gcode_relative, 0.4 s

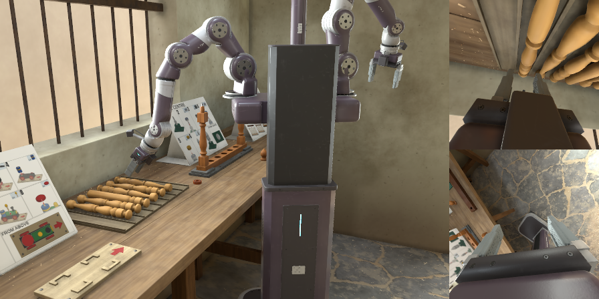R 174 -404 1213, 27 -1 -96, -71 -68 -19, 94. L 46 610 893, 25 55 -79, -91 41 -1, 44. Base. Camera -1470 295 1378, 97 -3 -26, -3 -100 -1

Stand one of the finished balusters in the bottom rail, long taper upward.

T1 G91 G1 X0.0 Y0.3 Z0.1
T2 G91 G1 X-0.6 Y2.2 Z-33.3 A0.0 B0.0 C0.2 S43.9
